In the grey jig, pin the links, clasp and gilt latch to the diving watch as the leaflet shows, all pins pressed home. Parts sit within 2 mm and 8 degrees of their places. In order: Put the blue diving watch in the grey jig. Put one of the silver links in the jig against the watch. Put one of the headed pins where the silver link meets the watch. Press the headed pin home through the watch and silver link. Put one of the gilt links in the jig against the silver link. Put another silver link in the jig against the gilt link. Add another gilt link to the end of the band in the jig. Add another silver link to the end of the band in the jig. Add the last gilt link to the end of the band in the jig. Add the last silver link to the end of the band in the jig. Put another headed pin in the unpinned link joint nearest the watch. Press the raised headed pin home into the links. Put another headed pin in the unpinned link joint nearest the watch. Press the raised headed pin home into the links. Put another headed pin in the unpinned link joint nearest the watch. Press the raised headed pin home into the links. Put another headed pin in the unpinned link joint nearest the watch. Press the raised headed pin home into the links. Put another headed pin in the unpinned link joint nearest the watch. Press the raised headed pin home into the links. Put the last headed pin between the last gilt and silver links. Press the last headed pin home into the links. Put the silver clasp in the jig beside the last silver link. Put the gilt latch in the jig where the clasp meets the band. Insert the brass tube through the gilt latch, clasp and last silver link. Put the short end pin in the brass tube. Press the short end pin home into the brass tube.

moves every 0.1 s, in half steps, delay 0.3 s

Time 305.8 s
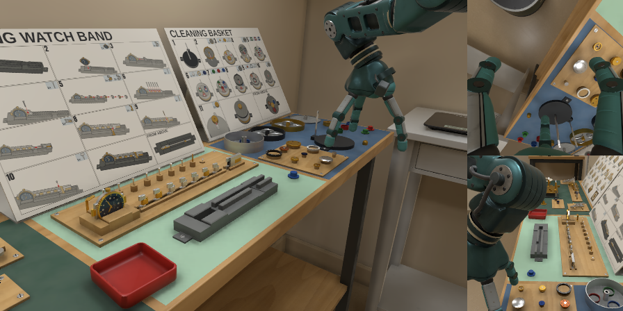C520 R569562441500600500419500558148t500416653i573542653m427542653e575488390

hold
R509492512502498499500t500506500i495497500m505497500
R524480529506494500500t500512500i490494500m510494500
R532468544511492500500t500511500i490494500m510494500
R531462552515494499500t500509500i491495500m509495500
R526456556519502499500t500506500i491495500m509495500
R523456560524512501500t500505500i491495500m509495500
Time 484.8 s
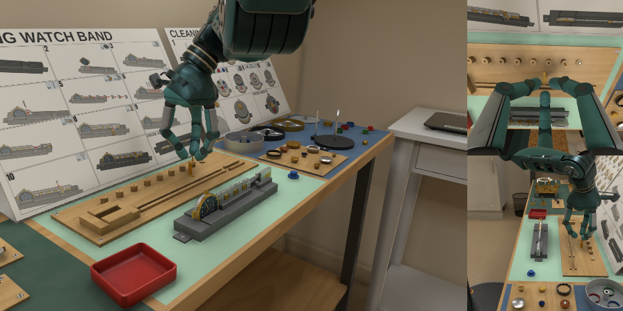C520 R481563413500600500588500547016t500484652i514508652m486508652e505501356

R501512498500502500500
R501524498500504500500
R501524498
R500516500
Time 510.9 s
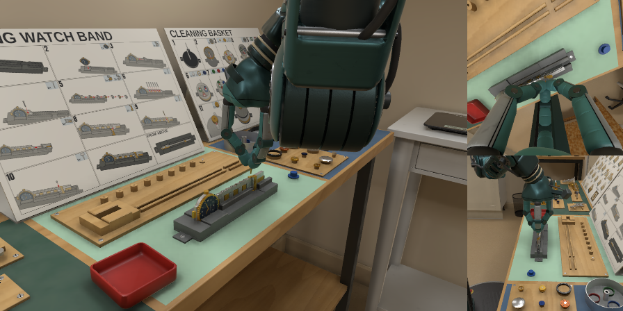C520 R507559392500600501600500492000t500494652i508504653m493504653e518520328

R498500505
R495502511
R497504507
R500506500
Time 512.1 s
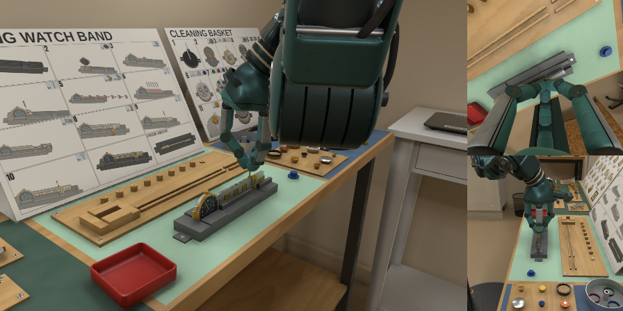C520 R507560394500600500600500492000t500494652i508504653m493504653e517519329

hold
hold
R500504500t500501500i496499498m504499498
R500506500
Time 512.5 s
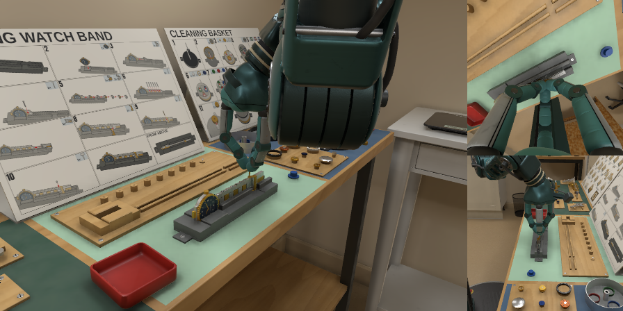C520 R507560394500600500600500492000t500494652i508504652m493504653e517519328

hold
hold
hold
R500494500
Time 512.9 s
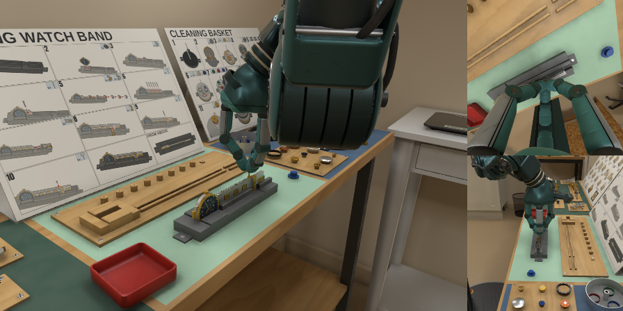C520 R506561394500600500600500492000t500493653i507504652m493504652e517519328

R500488500
R503488497
R505492493
hold
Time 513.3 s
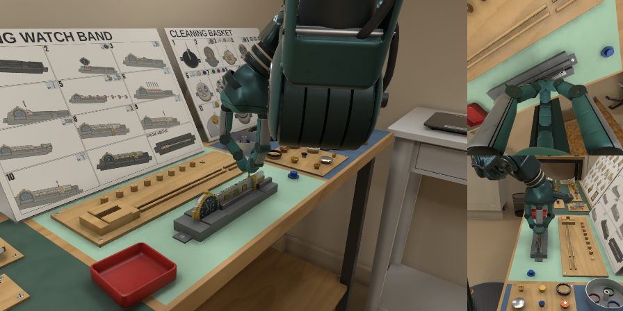C520 R506560394500600500600500492000t500493653i507504652m493504652e517519328

R501500498
hold
hold
hold
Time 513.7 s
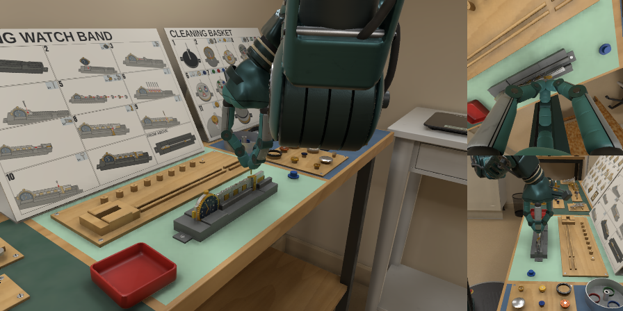C520 R507559393500600500600500491000t500493653i507504652m493504652e518519328

R496500505
R494502508t500503498i498499499m502499499
R495504507
R498504499
R502504496
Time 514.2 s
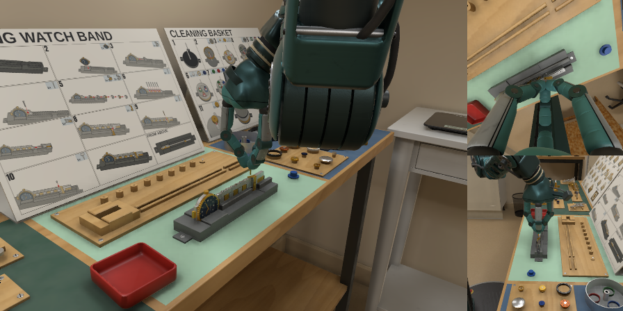C520 R507559394500600500600500492000t500493653i508504652m493504652e517519329

R502504496
R501504498
hold
hold
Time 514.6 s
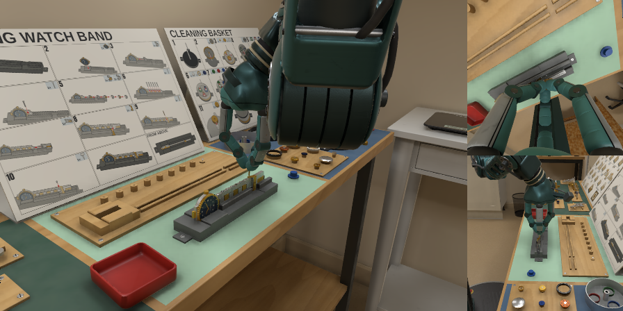C520 R506560393500600500600500492000t500494652i508505652m493504652e517519328

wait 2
R498500499
hold
R500502500
R500504500
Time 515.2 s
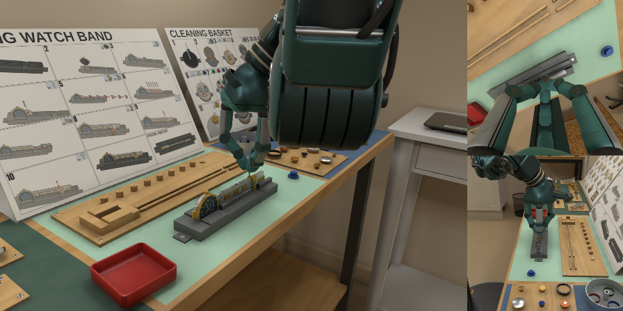C520 R506561393500600500600500492000t500494652i508505652m493504652e517519328

R500504500
hold
hold
R500500500
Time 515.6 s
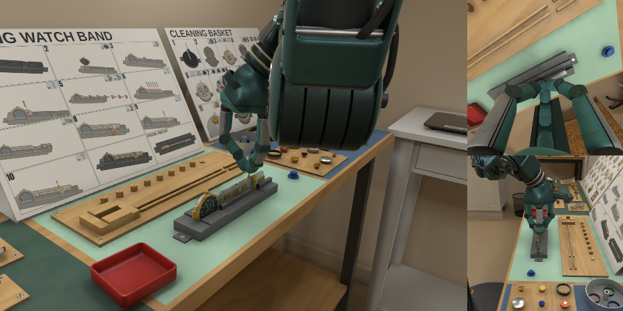C520 R506561393500600500600500492000t500494652i508505652m493504652e517519328

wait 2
R500504500
R500508500
R500510500
R500510500
hold
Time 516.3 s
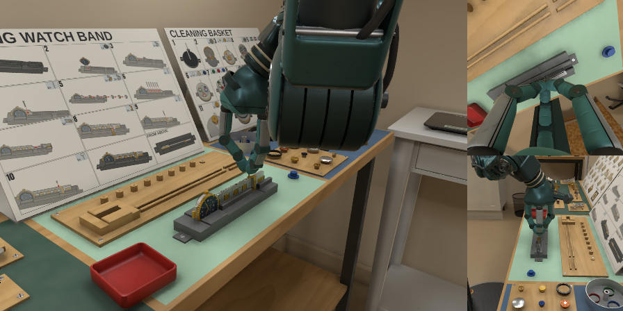C520 R506562393500600500600500492000t500494652i508505652m493504652e517520328

hold
hold
Rt500501500i498499499m502500499
Rt500499500i499500500m501500500
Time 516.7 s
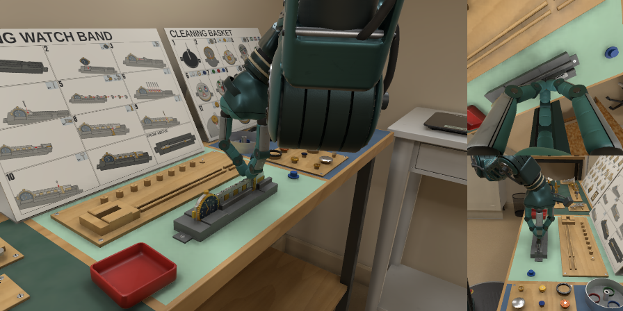C520 R506563393500600500600500492000t500494652i508505652m493504652e517520328

Ri501501500m499500500
Rt500499500i502501500m498501500
Rt500498500i502501500m498501500
Rt500497500i503502500m497502500
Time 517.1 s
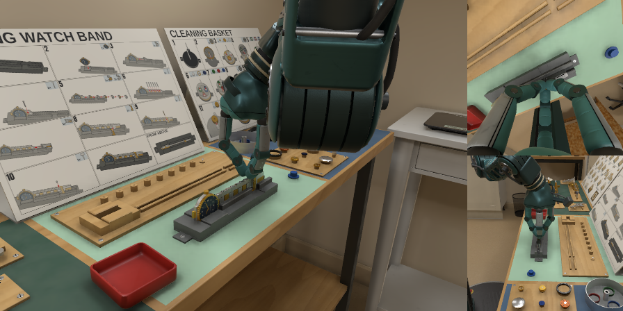C520 R506563393500600500600500492001t500493653i508505653m492504653e517520328

Rt500493500i504502500m496502500
hold
hold
hold
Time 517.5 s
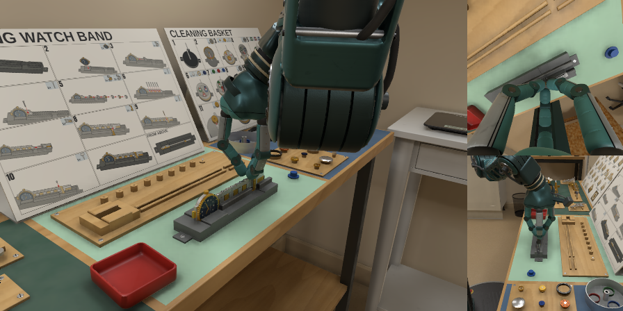C520 R506563393500600500600500492008t500489652i511507652m489506653e517520328

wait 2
R494482513500516500500
R487468529500532500500
R479470543500540500500
R477484547500538500500
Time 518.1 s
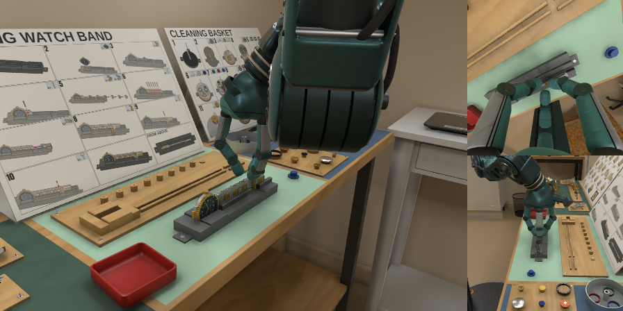C520 R506563393500600500600500490013t500485653i513508653m487507653e517519328

R485494533500524500500
hold
hold
hold
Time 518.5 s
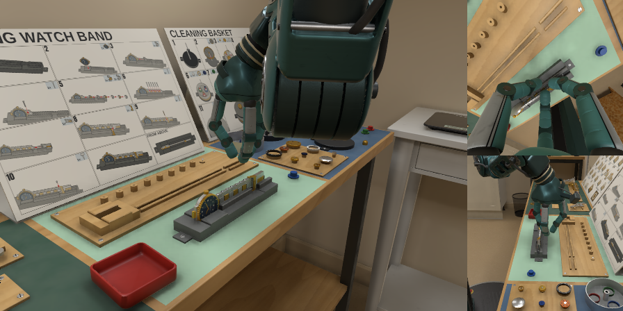C520 R502558402500600500593500464013t500485653i513508653m487507653e516517333

hold
Rt500499500m499501500
Rt500490503i509505503m491505503
Rt500469506i528516506m472516506
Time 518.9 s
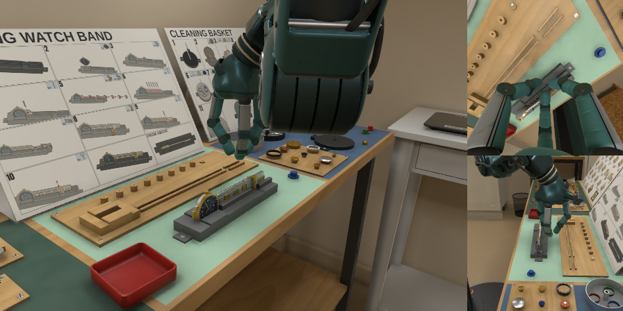C520 R502558403500600500593500463013t500485653i513508653m487507653e516518333

Rt500448504i547527503m453527503
Rt500448499i549528497m450529497
Rt500462494i535520494m465520494
Rt500481494
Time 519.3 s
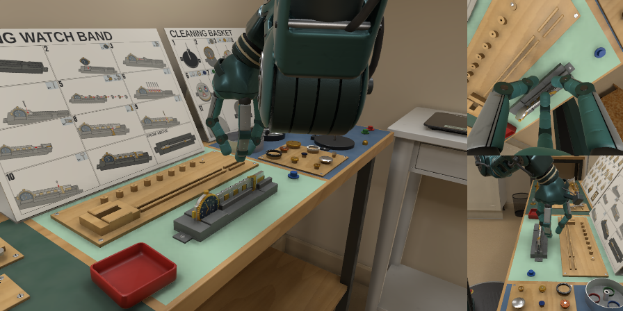C520 R502558403500600500593500463053t500464658i530517658m470517658e516518333

hold
Ri502501499
hold
R497500501t500509500i497498499m503498499
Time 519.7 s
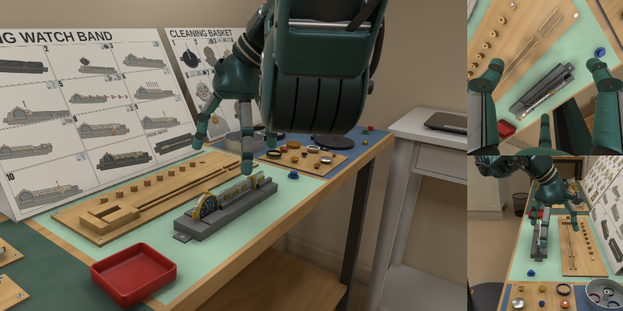C520 R502558403500600500593500463148t500418654i571541654m429541654e516518333

R495500507t500514500i492495499m508495499
R491500511t500512500i490494500m509495500
R489500515t500507500i490494500m510494500
R489502515t500505500i490494500m510494500
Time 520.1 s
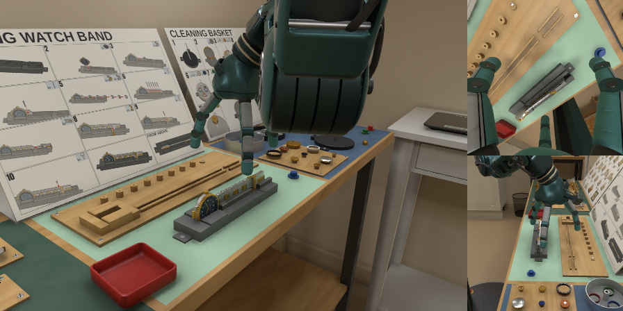C520 R502558403500600500593500463148t500418653i572542653m428541653e516518333

R491502516t500504500i490494500m510494500
R491502516t500505500i490494500m510494500
R488502517t500506500i490494500m510494500
R489502515t500507500i490494500m510494500
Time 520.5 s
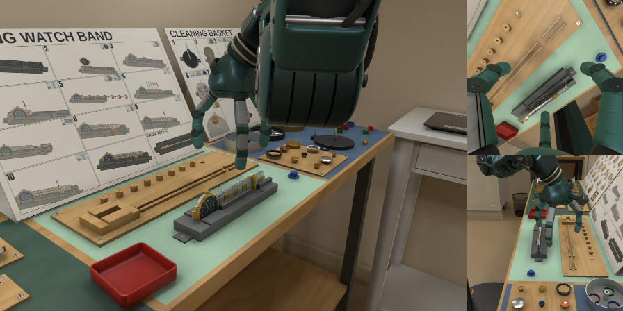C520 R500558406500600500593500463117t500433653i557533653m443533653e515516336

R491502516t500508500i490494500m510494500
R490502517t500508500i490494497m510494497
R488502517t500508500i490494492m510494492
R489502515t500508500i490494488m510494488
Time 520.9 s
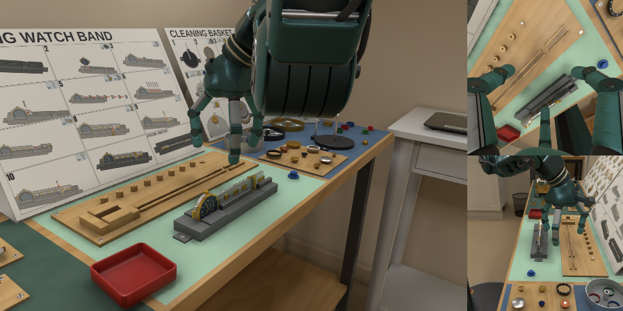C520 R498559409500600500593500463096t500439653i547527653m453527653e514515338

R491502516t500510498i489494487m511494487
R491502516t500512493i490494492m510494492
R491502516t500512489i491495496m509495496
R491502516t500512487i492495499m508495499
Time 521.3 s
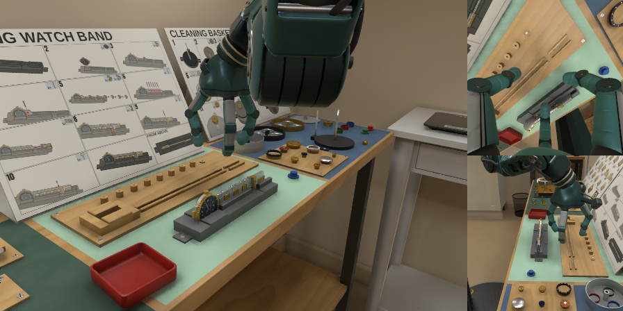C520 R495559413500600500593500463068t500449653i533519645m467519645e513513341

R491502516t500511490i489494499m511494499
R491504516t500509495i495497500m505497500
R490504517t500507499i495497500m505497500
R491502516t500505500i497498500m503498500
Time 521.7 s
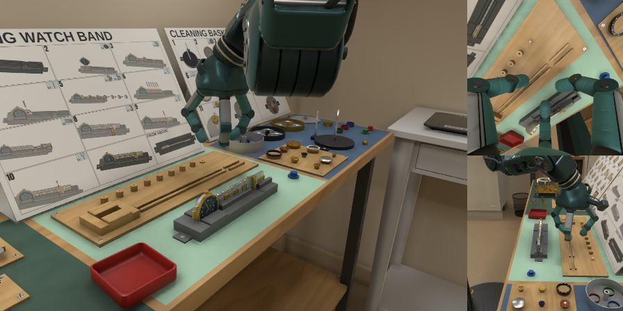C520 R493560416500600500593500463037t500467640i520512637m480512637e512511345

R491502516t500504500
R491504516t500507500
R491504516
R490502517t500506500
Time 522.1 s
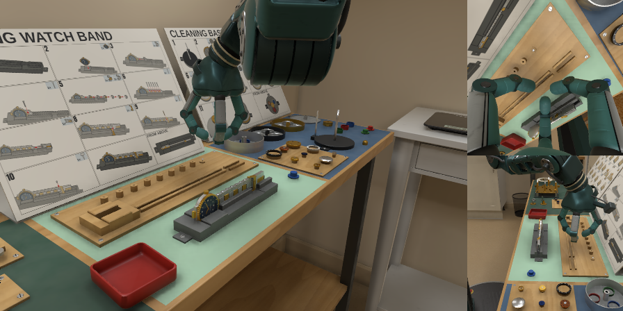C520 R492560420500600500593500463022t500475637i515508637m485508637e511509348

R490502517t500501499i499499499m501499499
R493502516t500500499i498499499m502499499
R492506514t500502500i501500500m500500499
R491506511i501500500m499500500
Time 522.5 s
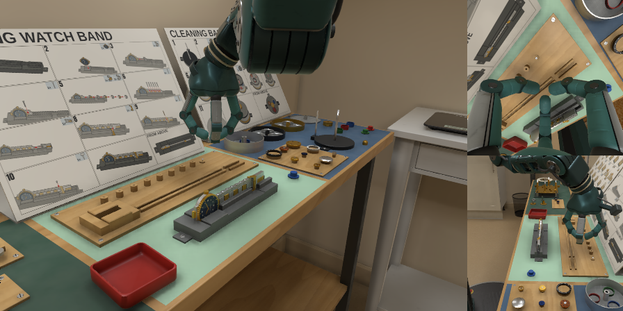C520 R490561423500600500593500463015t500482637i513508637m487508637e510506351

R491506509
R491506509
R491508509
R493508510
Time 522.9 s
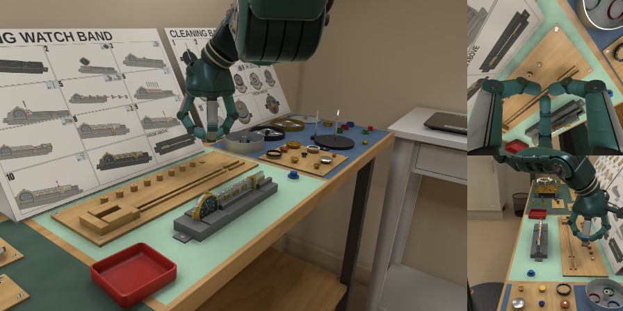C520 R488562427500600500593500463013t500485637i513507636m487507636e509503355

R493510510
R491510509
R492510508
R495512507
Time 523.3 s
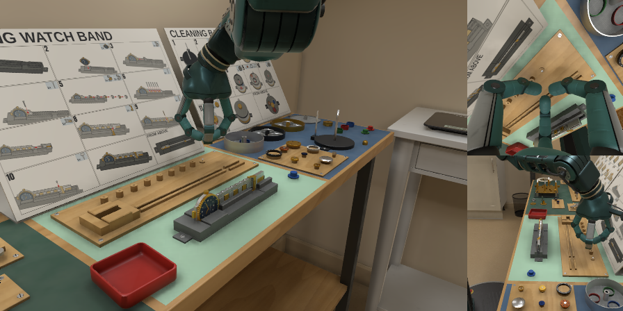C520 R486564429500600500593500463013t500485637i513508636m487507636e508500357

R496514505
R496514505
R498514504
R498514504
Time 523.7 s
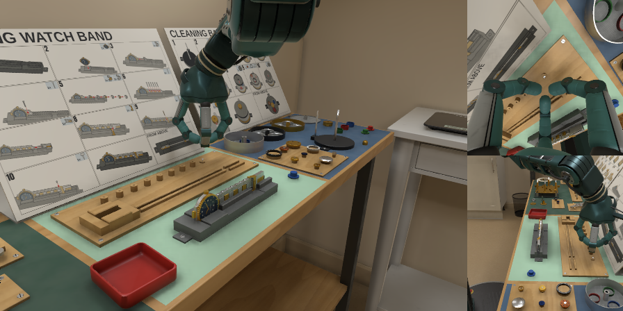C520 R485567430500600500593500463013t500485637i513508636m487507636e507498359

R499514502
R499512502
R500512500
R500508500
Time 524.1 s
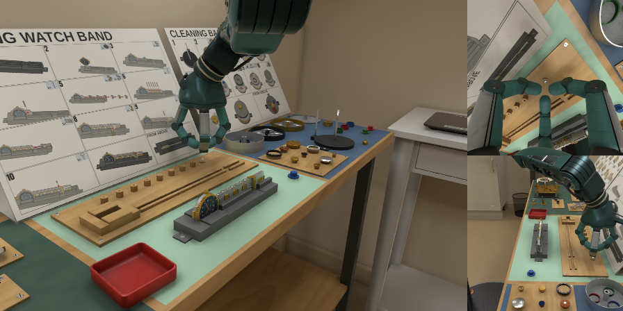C520 R484570431500600500593500463013t500485637i513508636m487507636e507496361

R500504500
hold
hold
R500508500
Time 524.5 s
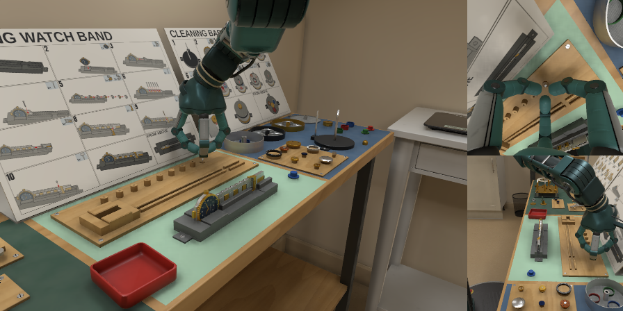C520 R484572431500600500593500463013t500485637i513508636m487507636e507495362

R500516500
R500518500
R500514500
R500508500
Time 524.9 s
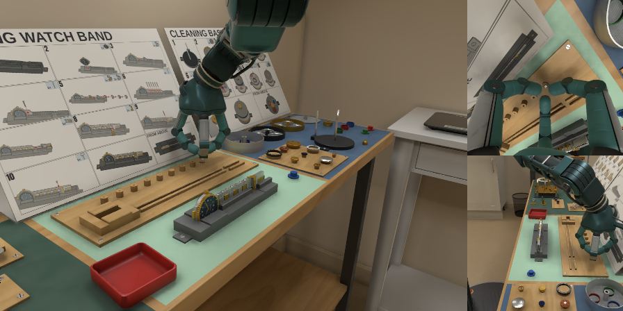C520 R484573431500600500593500463013t500485637i513508636m487507636e507495362

hold
hold
Rt500503500i498499500m502499500
Rt500505500i496498500m504498500
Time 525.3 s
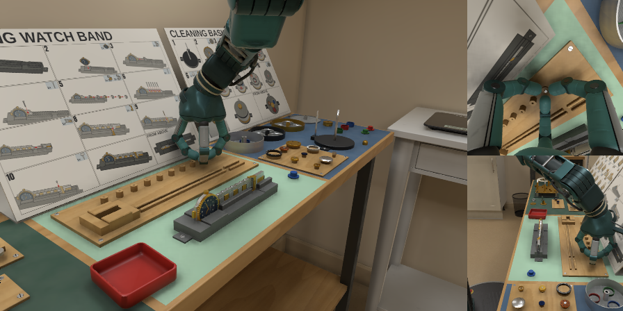C520 R484576431500600500593500463013t500485637i513508636m487507636e507492365

Rt500505500
Rt500505500i496498500m504498500
Rt500505500i496498500m504498500
Rt500505500i496498500m504498500
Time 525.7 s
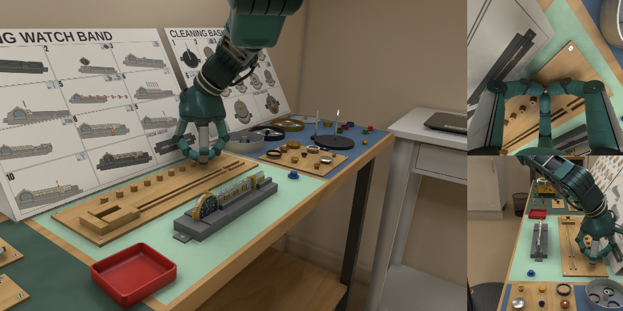C520 R484576431500600500593500463007t500489637i511506636m489506636e507492365

Ri496498500m504498500
Rt500501498i498499498m502499498
Rt500503497i495497496m504498496
Ri496498496
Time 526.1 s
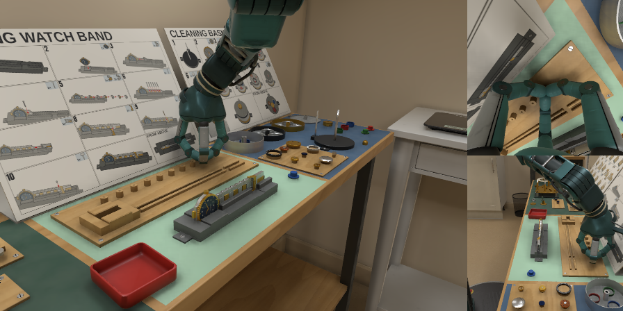C520 R484576431500600500593500463000t500494637i508505637m492504637e507492365

Rt500504498i495497497m505497497
hold
hold
R500500500
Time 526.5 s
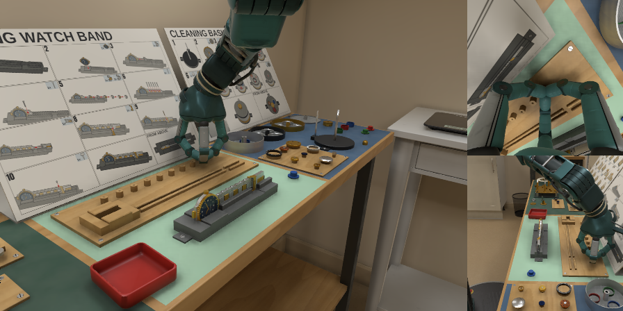C520 R484576431500600500593500463000t500494636i508504636m493504636e507492365

R500500500
hold
hold
hold
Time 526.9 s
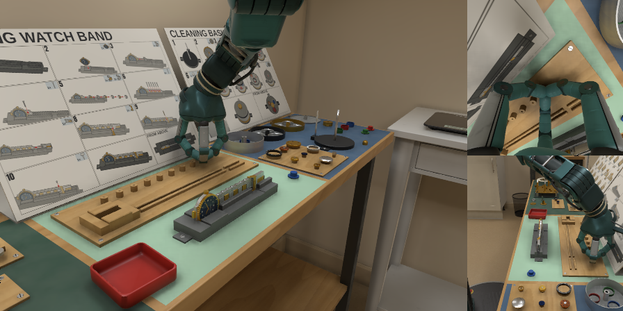C520 R484576431500600500593500463000t500495637i508504637m493504637e507492365

R500498500t500502498i496498498m504498498
R500494500
R500492500
R500492500
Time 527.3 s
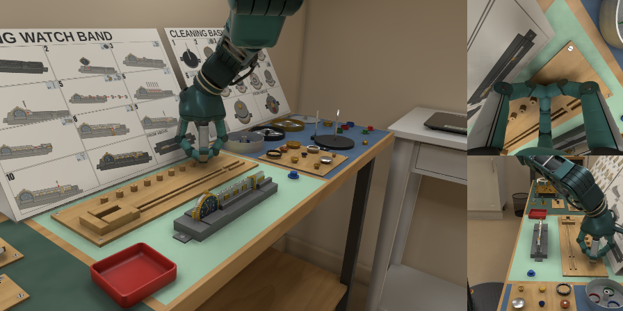C520 R484576431500600500593500463000t500495637i508504637m493504637e507492365

R500490500
R501488498i495497497m504498497
R500492500t500503498m505497497
R500496500t500504497
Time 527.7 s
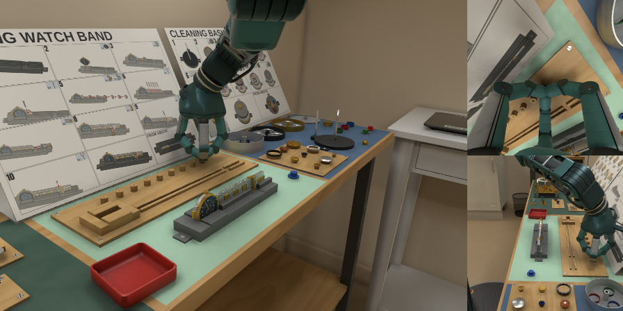C520 R484574431500600500593500463000t500495637i508504637m493504637e507494363

Rt500504497i494497496m505497496
hold
hold
Rt500503498i496498498m504498498
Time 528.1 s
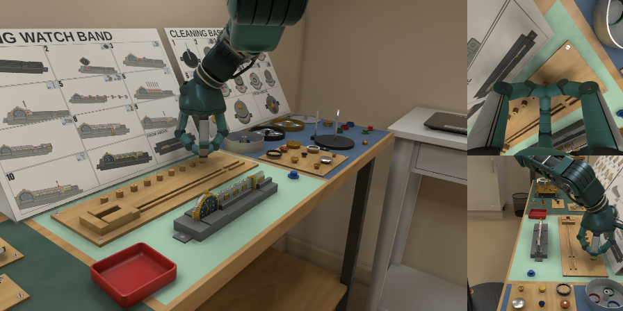C520 R484573431500600500593500463000t500494637i507504637m493504637e507494362

hold
R500490500t500502498m503498498
R500472500
R506460492500502500500i497498497m503498497
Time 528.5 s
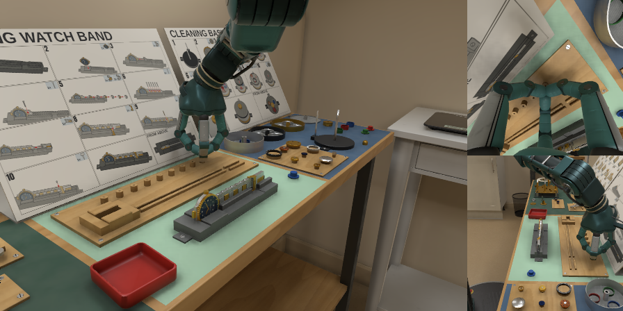C520 R484573431500600500593500463000t500494637i508504637m493504637e507495362

R517460471500506500500t500504497i495497496m505497496
R528468451500508500500
R535478437500510500500t500505497i494497496m506497496
R539486432498512499500
